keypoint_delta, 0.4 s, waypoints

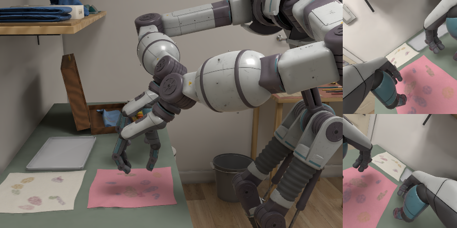R -113 450 1208, 1 100 0, -99 1 -12, 41, tips 21 27 153, 30 89 155, 5 89 155. L -95 459 1018, 0 100 0, 100 0 3, 43, tips 21 -27 153, 30 -90 154, 6 -90 154. Base. Camera 553, 0 29 96, 100 0 0

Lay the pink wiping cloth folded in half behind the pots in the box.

R501499501499501500499501500t500500500i500500500m500500500 L501499501504500500495500500t500500500i500500500m500500500 B518534500
